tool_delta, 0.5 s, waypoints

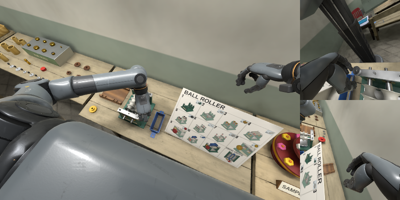R 374 399 291, 1 100 0, -29 0 96, 21, tips 17 28 123, 25 66 125, 6 65 125, -13 40 67. L -44 603 260, -1 100 1, -27 -1 96, 31, tips 17 -23 123, 26 -71 125, 6 -70 124, -13 -40 67. Base. Head 22 60. Camera 1546, 0 87 50, 100 0 0

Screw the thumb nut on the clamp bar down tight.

R500500500500500500501t500500500i500500500m500500500r500500500 L528493500500500515501t500500500i500500500m500500500r500500500 B500500500
